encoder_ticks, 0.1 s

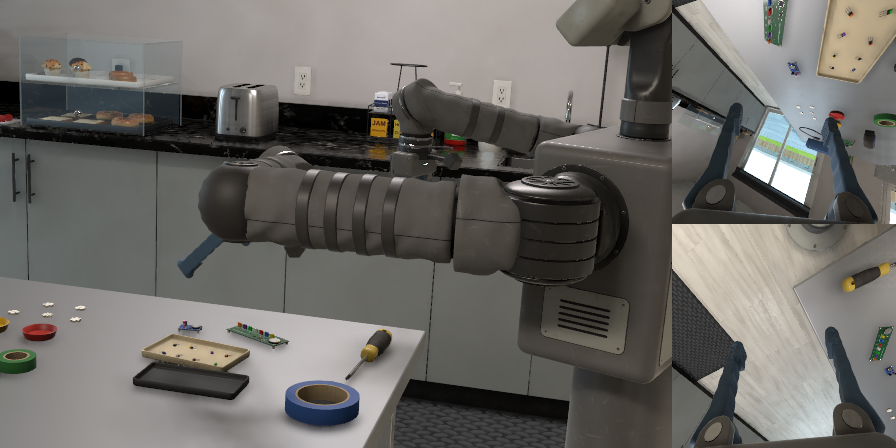R joints 84 53 -74 91 133 -128 82, 561 -344 170, 0 0 -100, -1 100 0, 124. L joints 90 25 -95 92 64 -68 -77, 727 26 171, 73 -21 -65, 7 97 -24, 124. Camera -397 1285 615, 56 -80 -22, -81 -58 5
3009,2653,1212,3088,3556,593,2984,124,3070,2337,969,3094,2779,1279,1166,124

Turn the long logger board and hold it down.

3009,2653,1212,3088,3556,593,2984,124,3076,2312,955,3065,2910,1146,1209,124
